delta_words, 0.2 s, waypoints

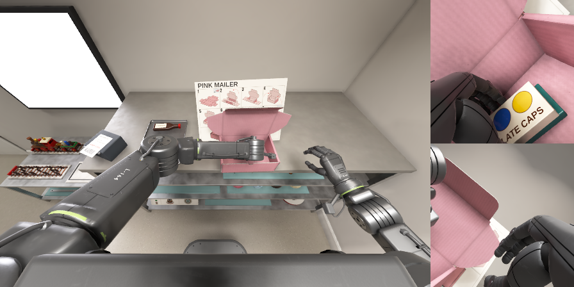R 319 420 267, -20 64 74, -17 -76 62, 24, tips 13 21 105, 17 58 105, 3 58 106, -11 58 103, -23 60 92. L 149 562 388, 0 100 6, -7 6 -100, 55, tips 13 -5 104, 18 -72 106, 3 -73 105, -10 -73 102, -23 -69 92. Base. Head 0 52. Camera 1452, 0 79 62, 100 0 0

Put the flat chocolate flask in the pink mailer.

R right 0 close 1t501501499i500499500m500499499r500500500l500499500 L open 3t500501500i500498500m500498500r500498500l500495500 B500500500
